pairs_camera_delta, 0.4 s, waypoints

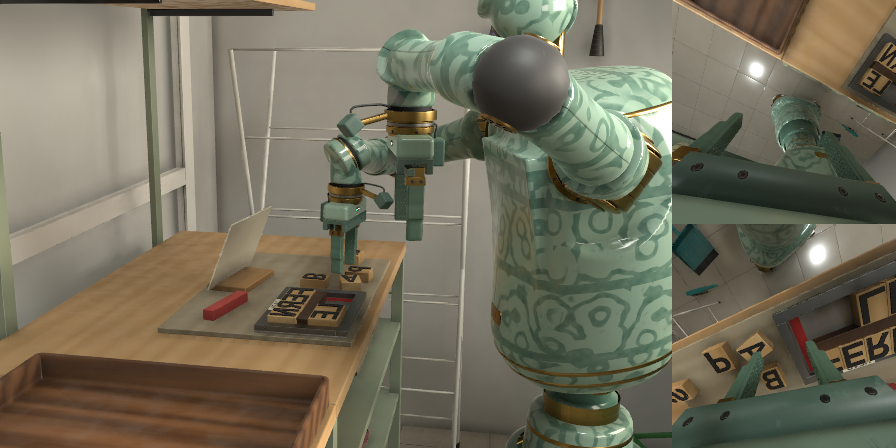R 15 73 1531, -3 97 24, -37 21 -91, 60. L 98 -4 1094, 0 97 23, -5 -23 97, 110. Camera 494, 0 -97 -22

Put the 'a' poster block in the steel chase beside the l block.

R: position x=+10 y=-3 z=+48 rotation rx=+0.1 ry=-21.9 rz=-6.8 | L: position x=+0 y=+0 z=+0 rotation rx=-0.1 ry=+0.0 rz=+0.0
